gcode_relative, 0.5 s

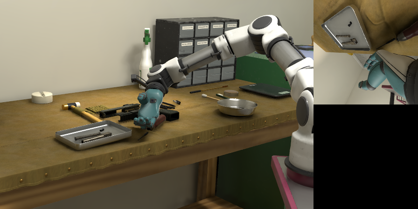R 768 -293 107, 12 96 27, 3 27 -96, 49, tips 15 15 124, 21 81 125, 4 78 125, -12 75 122. Camera 594 1193 501, 8 -97 -25, -100 -9 3

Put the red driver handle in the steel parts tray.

G91 G1 X-28.0 Y-6.4 Z-1.8 A-27.0 B-12.7 C18.1 S50.5
